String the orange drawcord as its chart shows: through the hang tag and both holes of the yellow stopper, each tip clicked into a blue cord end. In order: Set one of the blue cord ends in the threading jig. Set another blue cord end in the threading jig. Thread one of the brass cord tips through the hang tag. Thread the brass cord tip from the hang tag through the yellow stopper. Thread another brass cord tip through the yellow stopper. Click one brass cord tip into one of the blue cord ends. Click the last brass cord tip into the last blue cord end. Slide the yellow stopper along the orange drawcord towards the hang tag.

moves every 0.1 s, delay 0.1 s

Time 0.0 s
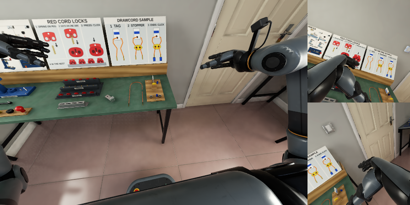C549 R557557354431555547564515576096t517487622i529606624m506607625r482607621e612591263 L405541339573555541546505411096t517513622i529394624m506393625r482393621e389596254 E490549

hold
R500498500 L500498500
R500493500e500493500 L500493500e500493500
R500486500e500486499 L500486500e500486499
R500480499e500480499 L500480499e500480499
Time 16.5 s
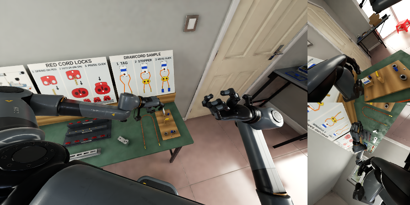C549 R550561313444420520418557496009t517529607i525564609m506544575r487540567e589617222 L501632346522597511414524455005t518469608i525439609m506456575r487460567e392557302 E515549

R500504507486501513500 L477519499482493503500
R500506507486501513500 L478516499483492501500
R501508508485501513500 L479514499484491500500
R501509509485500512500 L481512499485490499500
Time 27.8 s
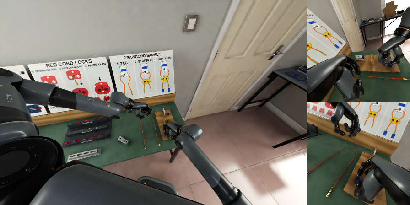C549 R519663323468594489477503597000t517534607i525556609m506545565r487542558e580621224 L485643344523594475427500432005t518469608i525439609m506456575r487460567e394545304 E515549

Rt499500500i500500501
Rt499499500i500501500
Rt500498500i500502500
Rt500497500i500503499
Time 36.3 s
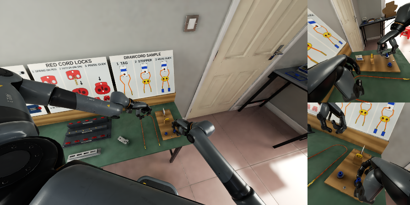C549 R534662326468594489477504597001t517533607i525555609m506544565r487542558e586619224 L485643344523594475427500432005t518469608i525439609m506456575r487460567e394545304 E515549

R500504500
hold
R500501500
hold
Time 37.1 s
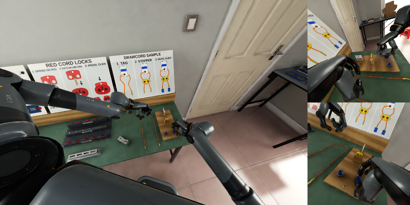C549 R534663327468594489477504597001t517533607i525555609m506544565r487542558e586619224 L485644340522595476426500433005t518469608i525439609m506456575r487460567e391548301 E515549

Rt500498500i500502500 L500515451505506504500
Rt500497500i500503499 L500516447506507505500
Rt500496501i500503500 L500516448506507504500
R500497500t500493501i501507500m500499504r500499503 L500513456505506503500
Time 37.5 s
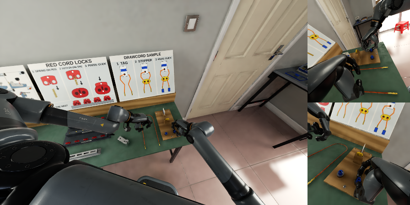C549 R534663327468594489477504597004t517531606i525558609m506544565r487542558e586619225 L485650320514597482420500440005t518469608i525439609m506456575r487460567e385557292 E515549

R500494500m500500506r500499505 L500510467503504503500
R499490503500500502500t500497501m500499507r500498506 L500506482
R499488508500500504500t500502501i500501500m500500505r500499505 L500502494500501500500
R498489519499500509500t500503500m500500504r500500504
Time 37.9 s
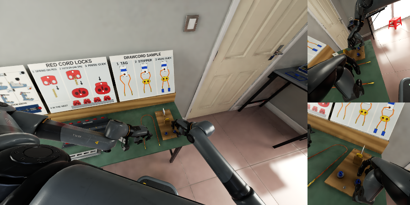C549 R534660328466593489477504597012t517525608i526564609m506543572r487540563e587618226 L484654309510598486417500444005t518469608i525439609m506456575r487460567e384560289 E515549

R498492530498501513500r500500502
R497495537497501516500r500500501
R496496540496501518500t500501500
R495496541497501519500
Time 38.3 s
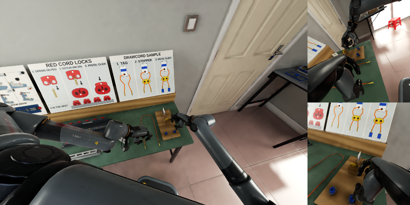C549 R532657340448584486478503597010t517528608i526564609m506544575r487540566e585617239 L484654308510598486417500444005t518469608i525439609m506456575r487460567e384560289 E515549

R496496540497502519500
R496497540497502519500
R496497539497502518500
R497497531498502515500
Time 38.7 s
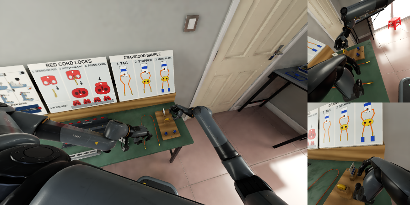C549 R529655358426565483479501598009t517528608i526564609m506544575r487540566e579613256 L484654309510598486417500444005t518469608i525439609m506456575r487460567e383560289 E515549

R498498521499501510500
R499499511499501505500
hold
hold
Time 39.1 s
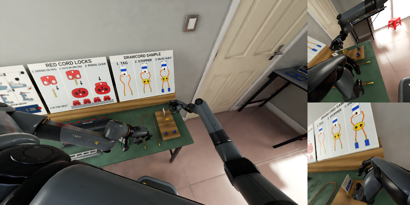C549 R528654365418555483480501598009t517528608i526564609m506544575r487540566e576611263 L484654308510598485417500444005t518469608i525439609m506456575r487460567e384560289 E515549

hold
hold
L501508498
L503516496
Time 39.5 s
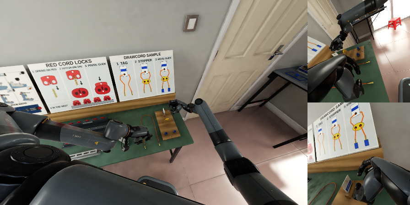C549 R528654366418555483481501598009t517528608i526564609m506544575r487540566e576611263 L484654308510598486417500444005t518469608i525439609m506456575r487460567e384561289 E515549

L503522495500499500500
L503524495
L502519497
L501513499
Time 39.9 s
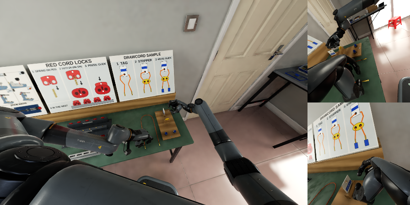C549 R528654366418555483481501598009t517528608i526564609m506544575r487540566e576611263 L486664306510598485418500443005t518469608i525439609m506456575r487460567e385570289 E515549

L500508499
L500505499
L500504500
hold
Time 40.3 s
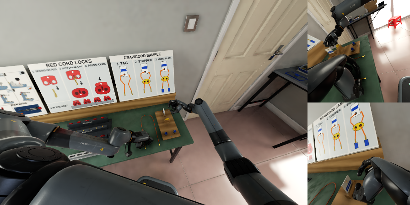C549 R528654366418555483481501598009t517528608i526564609m506544575r487540566e576611263 L486666306510598486418501443004t517469607i525439609m506456575r487460567e386572289 E515549

hold
Lt500495501i500505500
hold
Li500505500
Li500505500
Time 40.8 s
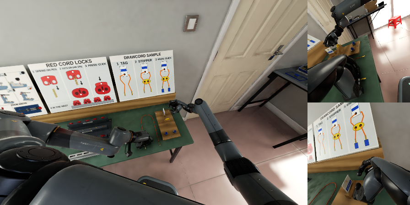C549 R528654366418555483481501598009t517528608i526564609m506544575r487540566e576611263 L486666307510598486418500443000t518466607i525442609m506456575r487460567e386572289 E515549

Li500505500
Lt499498501i499505500
hold
Lt499497501
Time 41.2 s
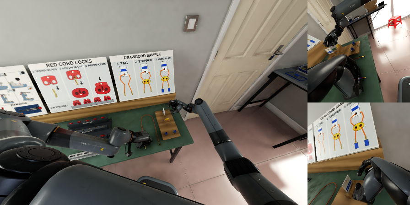C549 R528654366418555483481501598009t517528608i526564609m506544575r487540566e576611263 L486666306510598486418500443000t518464607i524449609m506456575r487460567e386572289 E515549

Lt500500501
Lt500499500i500502499m500500499r500500499
Lt500498499i500503498m500500497r500500497
hold
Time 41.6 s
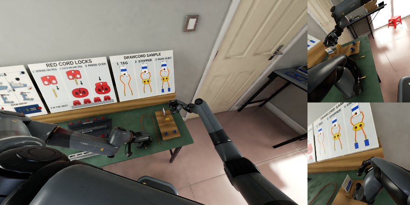C549 R528654366418555483481501598009t517528608i526564609m506544575r487540566e576611263 L486666306510598486418500443000t518464606i524450608m506456575r487460566e386572289 E515549

Lm500500497r500500497
Li500503499m500500497r500500497
hold
Lm500500497r500500497
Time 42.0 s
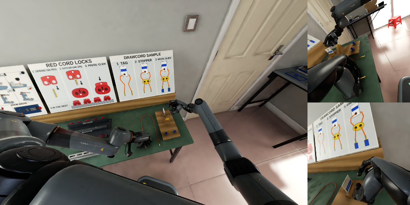C549 R528654366418555483481501598009t517528608i526564609m506544575r487540566e576611263 L486666306510598486418501443000t518464606i524450608m506456570r487460562e385572289 E515549

hold
L499502500m500500497r500499498
L499501500
L499498500m500500497r500499498
L499495500
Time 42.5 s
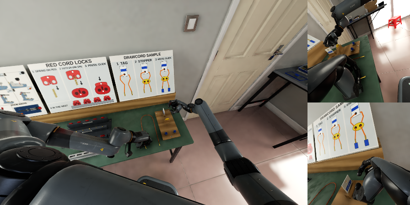C549 R528654366418555483481501598009t517528608i526564609m506544575r487540566e576611263 L486666306510598485418500443000t518464606i524450609m506456567r487459559e385572288 E515549

L501491502500499500500r500499499
L501490505501497500500t500498500i500502499m500500501r500500501
L504492510502493499500m500500502r500500502e500500500
L506494517503488498500m500500503
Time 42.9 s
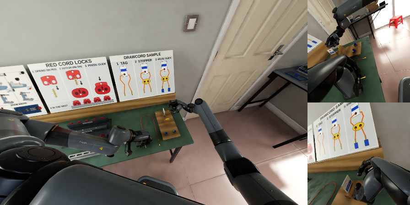C549 R528654366418555483481501598009t517528608i526564609m506544575r487540566e576611263 L486663308511599487420501441000t517464607i524450609m506456566r487458558e385570288 E515549

L507494523504484498500r500500502
L508494525505482498500
L509495525505482498500
L509496526505482498500
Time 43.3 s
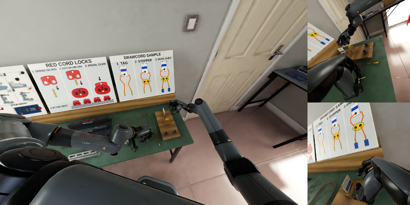C549 R528654366418555483481501598009t517528608i526564609m506544575r487540566e576611263 L489660316515599494433506426000t517463607i524450609m506456568r487458561e386575287 E515549

L509495526506482498500t501498499
L509495526506481498500t501497499i500503498e512521503
L509495526505481498500t501496499i500504498m500500499r500500499
L510495526505482498500t501497499
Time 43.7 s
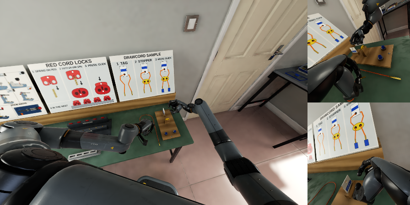C549 R528654366418555483481501598009t517528608i526564609m506544575r487540566e576611263 L493658330518598508460515410000t517463607i524450609m506456568r487458561e392586288 E515549

L510495526505482498500
L509495526505482498500t501496498i500504497m500500499r500500499
L509495526505482498500m500500498r500500498
L510495525506482498500e526522507
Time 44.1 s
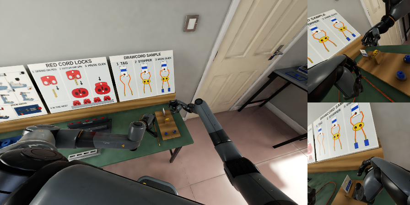C549 R528654366418555483481501598009t517528608i526564609m506544575r487540566e576611263 L497657340518597517482521404000t517463607i524450609m506456567r487458560e398594289 E515549

L510495525506482498500e528520509
L510495526505482498500e530519508
L510495526505482498500t501497499e533518507
L510495525505482498500i500503498m500500501r500500501e534516508
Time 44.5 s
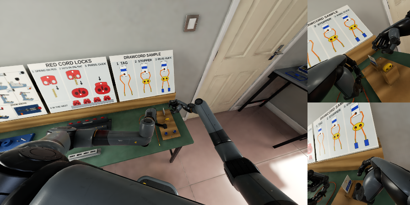C549 R528654366418555483481501598009t517528608i526564609m506544575r487540566e576611263 L501654353514594530513529405000t517463607i524450609m506456565r487458558e413605292 E515549

L511496522504484499500e532512508
L512497517503489499500t500498499m500500502
L511498511502493499500r500500501
L507499504m500500502r500500502
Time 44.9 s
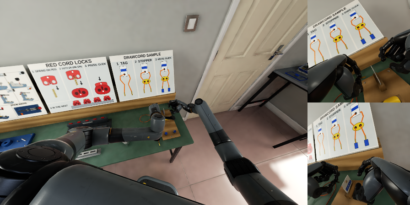C549 R528654366418555483481501598009t517528608i526564609m506544575r487540566e576611263 L506653362509592537532533411000t517463607i524450609m506456567r487458559e424609295 E515549

L504499501501499500500
hold
hold
hold
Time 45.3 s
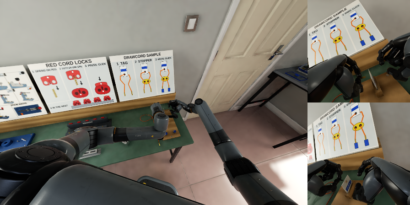C549 R528654366418555483481501598009t517528608i526564609m506544575r487540566e576611263 L507653363508592538534534412000t517463607i524450609m506456568r487458561e426609295 E515549

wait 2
Ri500499500 L502500500
R499500500t501502499i500497499m500500499r500500499 L503500500
R498500499t500501500i500498500m500500501r500500501 L506501500
R496500498499502501500t500501500i500499500m500500501 L508501500499500499500
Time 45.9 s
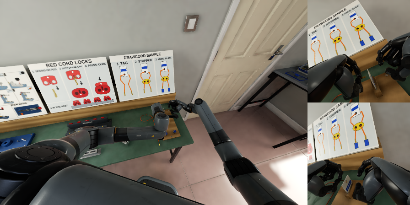C549 R528654366418555483481501598007t518530607i525562609m506544574r487540566e576611263 L509653363508592538534534412000t517463607i524450609m506456568r487458561e427609296 E515549

R493499497497503501500t500503499i500497499m500500498r500500499 L509501500
R490499496496504501500t500499500i500499500m500500499r500500499 L508500500
R488499496495505502500t500501499i500497499m500500499 L508500500
R488499496495505502500t500500501i500501501m500500501r500500501 L507499501
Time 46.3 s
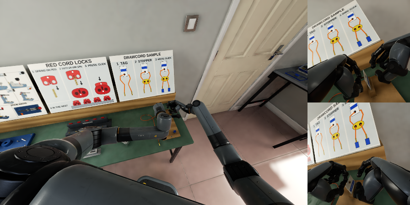C549 R524654364416552485487506599005t517530607i525560608m506544574r487540566e575613259 L512653363509592538534533412000t517463607i524450609m506456568r487458561e431610296 E515549

R490499497497504501500m500500501 L505499501
R492501497498502501500 L503500500
R493503498
R494502499 L500500500
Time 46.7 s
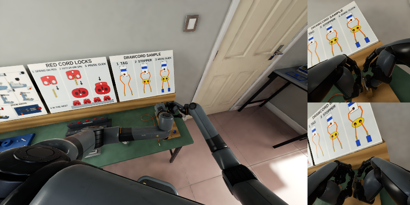C549 R520654363415551487490510599005t517531608i525561609m506544575r487540567e574615258 L514653363509592538534533412000t517463607i524450609m506456568r487458561e432610296 E515549

R496502500
R498501500
hold
hold
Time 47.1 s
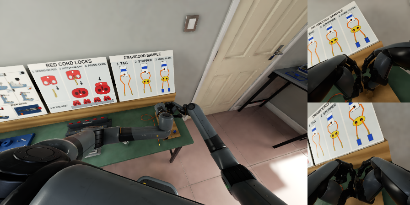C549 R519655363415551487490510599005t517531608i525561609m506544575r487540567e573615258 L514653363509592538534533412000t517463607i524450609m506456568r487458561e432610296 E515549

Rt500505500i500495500
hold
Ri500495500
Rt500503500i500495500
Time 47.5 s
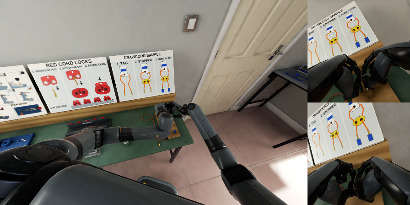C549 R519655363415551487490510599000t517535608i525557609m506544575r487540567e573615258 L514653363509592538534533412000t517463607i524450609m506456568r487458561e432610296 E515549

Rt500498500i500495500
Rt500499499i500499499
Rt500501498i500499498m500500499r500500499
Rt501506498i500497498m500500497r500500497
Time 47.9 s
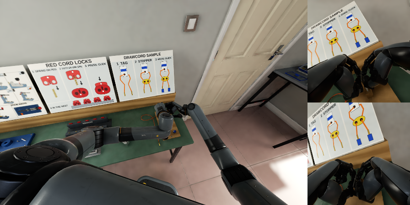C549 R519655363415551487490510599000t517534608i524553608m506544575r487540567e573615258 L514653363509592538534533412000t517463607i524450609m506456568r487458561e432610296 E515549

Rt501506498i500496498
Ri500497499m500500497r500500497
Rm500500497r500500497
Rm500500497r500500497
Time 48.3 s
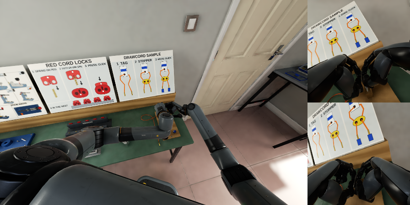C549 R519655363415551487490510599000t518537607i524552608m506544570r487540562e573615258 L514653363509592538534533412000t517463607i524450609m506456568r487458561e432610296 E515549

Ri500496498m500500497r500500497
Rt501505498m500500497r500500497 Lt501499499i500501499
Rm500500497 Lt500499500i500501500
Rm500500497r500501498 Lt500501500i500499500
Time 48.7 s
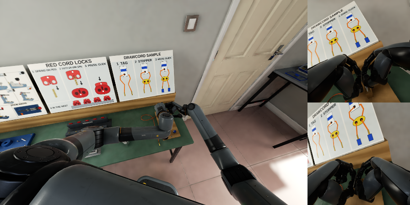C549 R519655363415551487490510599000t518537607i524552608m506544567r487540559e573615258 L514653363509592538534533412000t517463607i524450609m506456568r487458561e432610296 E515549

Rt500505498i499495498m500500497 Lt500502500i500498500
Rm500501498r500501499 Lt500503500i500497500
Lt500504500i500496500
Rt501506498i500495497r500501499 Lt500507500i501488500m500500502r500501502
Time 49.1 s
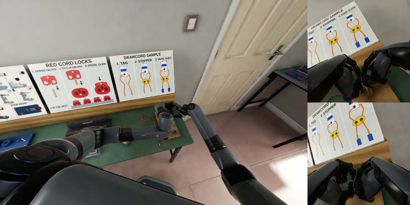C549 R519655363415551487490510599000t517537607i524551608m506544564r487541558e573615258 L514653363509592538534533412000t517466607i524448609m506456568r487458561e432610296 E515549

Lt500505500i501488500m500500504r500501504
Lt500502500i501489499m500500505r500501504
Lt500498500m500500504r500501503
Li500498500r500500502
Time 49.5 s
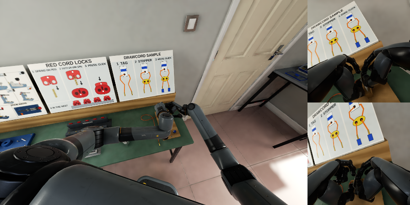C549 R519655363415551487490510599000t517537608i524551609m506545564r486542557e573615258 L514653363509592538534533412008t517471607i526435608m506456573r487460565e432610296 E515549

Li500503500
Li500505500m500500501r500500501
Li500504500
L499499500i500503501
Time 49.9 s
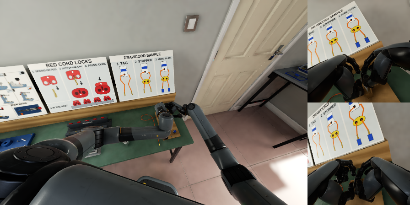C549 R519655363415551487490510599000t517537608i524551609m506545564r486542557e573615258 L514653363509592538534533412005t517469607i525438608m506456575r487460567e432610296 E515549

L498496500
R501500500 L497493499
R503500500 L496490499
R507500501500501500500 L500484499498502501500i500499499e496494506
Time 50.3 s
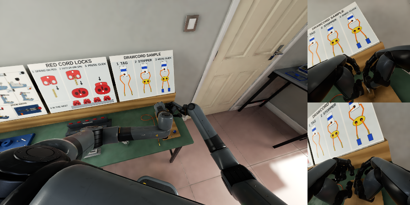C549 R519655363415551487490510599000t517537608i524551609m506545564r486542557e573615258 L513650363509592538534533412004t517469607i525439609m506456575r487460567e431610296 E515549

R511500501 L508478498495505503500
R516500501501503500500 L520475496492508504500i500499500
R519500500503506500500 L533476495490511506500
R521500499505511501500 L542482496488513507500e532490519
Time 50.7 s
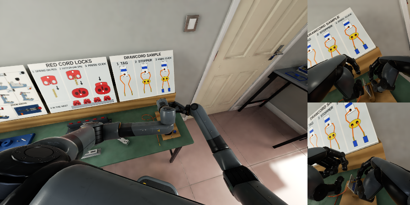C549 R526655364414551492495508600000t517538608i524551609m506545564r486542557e575615255 L521641361507596527522524406005t517469607i525438609m506456575r487460567e435607301 E515549

R524499498506515501500 L546490497487513506500e537488519
R525498496507517501500 L541498498489511505500
R523497493507518501500 L532502499492508504500
R522496491507518501500 L520503499495505502500
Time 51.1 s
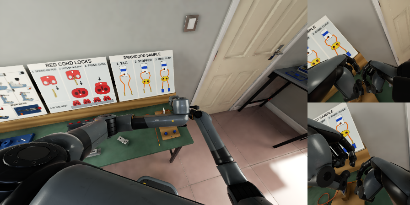C549 R536654363415550517519498598000t517538608i524551609m506545564r486542557e575621242 L537639359502600510505510401005t517469607i525438609m506456575r487460567e450602307 E515549

R520494489508518500500 L508501500498503501500
R517494490507515500500
R513495492505511501500
R508498496503507501500i499494496e492503488
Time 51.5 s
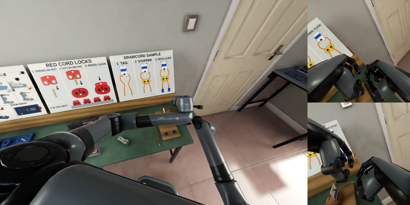C549 R544651360421547540540489591000t517538608i524551609m506545564r486542557e569625230 L540639359501600508502508400005t517469607i525438609m506456575r487460567e452602308 E515549

Re498501495
R501500500
hold
hold
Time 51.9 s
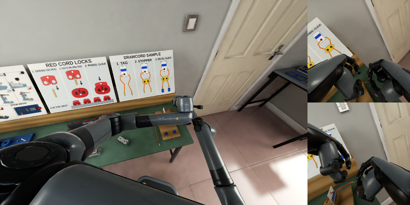C549 R545651359422546543542488590000t517537608i524551609m506545564r486542557e568625228 L540640359501600508502508400005t517469607i525438609m506456575r487460567e452602308 E515549

hold
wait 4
L500503500498500499500
L499507501496501499500
L499512503493502498500
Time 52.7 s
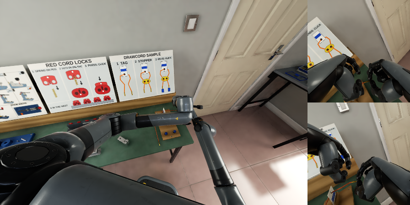C549 R545651359422546543542488590000t517537608i524551609m506545564r486542557e568625228 L540640359502600506502506400005t517469607i525438609m506456575r487460567e451602307 E515549

L499516505491502497500
L499516504491502497500
L499514502494501498500
L500510501497501499500
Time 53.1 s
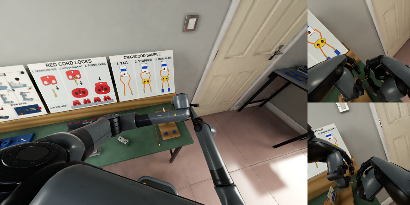C549 R545651359422546543542488590000t517538608i524551609m506545564r486542557e568625228 L539646360505600495499495400005t517469607i525438609m506456575r487460567e451603307 E515549

L500508500
L500505499500500500500
L500503499
L500501500
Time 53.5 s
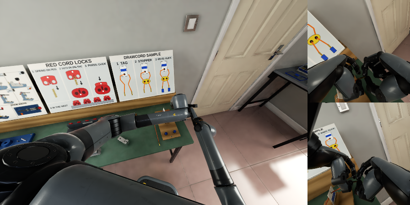C549 R545651359422546543542488590000t517537608i524551609m506545564r486542557e568625228 L539650360506600492498492400005t517469607i525438609m506456575r487460567e451603306 E515549

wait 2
Lt500498500i500503500
Lt500495500i500505500
Li500505500
Li500505500
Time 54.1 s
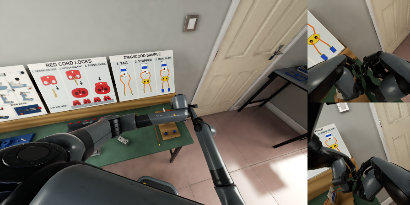C549 R545651359422546543542488590000t517537608i524551609m506545564r486542557e568625228 L539650360506600492498492400001t517467607i525441609m506456575r487460567e451603306 E515549

Lt500498500i500505500
Lt500498500i500505500
Lt500497500i500504500
Lt500496500
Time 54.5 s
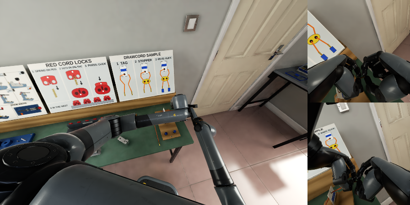C549 R545651359422546543542488590000t517538608i524551609m506545564r486542557e568625228 L539650360506600492498492400000t517463607i524447609m506456575r487460567e451603306 E515549

Lt500496500
Lt500500499i500502498
Lt501498498i500505497m500500498r500500498
Lt501496497i500506496m500500497r500500497
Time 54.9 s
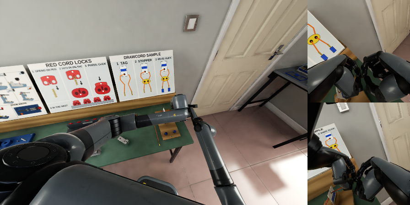C549 R545651359422546543542488590000t517537608i524551609m506545564r486542557e568625228 L539650360506600492498492400000t517461608i524448610m506456575r487460567e451603306 E515549

Lm500500497r500500497
Lm500500497r500500497
Lm500500497r500500497
L500500500m500500497r500500497
